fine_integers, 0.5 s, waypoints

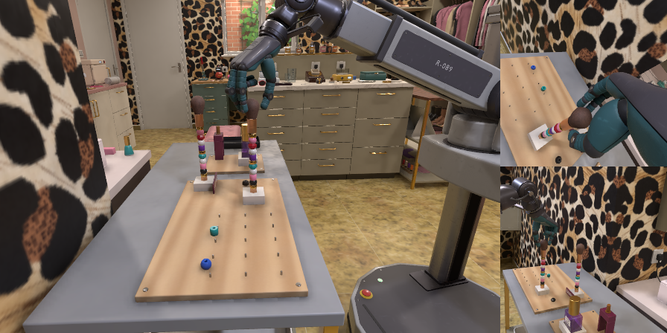R 668 -2 224, 0 -2 -100, 96 29 -1, 37, tips 15 21 122, 24 74 123, 6 73 122, -8 31 73, -18 31 65. Base. Camera 808 599 316, -20 -91 -35, -98 22 -2
66821,-177,22370,18663,25187,-242,3705,1517,2146,12151,2421,7372,12263,611,7331,12227,-815,3060,7349,-1804,3140,6522,0,0,0

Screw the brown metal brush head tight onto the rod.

66821,-177,22770,12827,28656,-37,2814,1520,2671,12150,2371,6934,12264,610,6890,12226,-913,3144,7792,-1802,3220,7075,26,-1,0
